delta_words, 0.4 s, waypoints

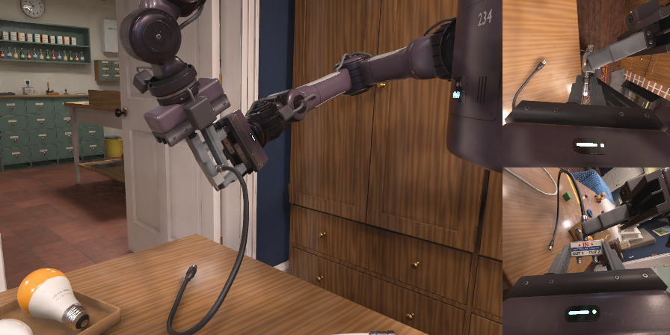R -61 132 658, -43 29 -85, -50 -86 -4, 54. L -55 120 619, 37 87 32, 71 -49 51, 12. Base. Camera 294, 0 20 98, 100 -1 0

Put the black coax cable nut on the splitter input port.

R right 0 close 14 L left 2 down 1 away 4 tipaway 0 close 4 B500500500
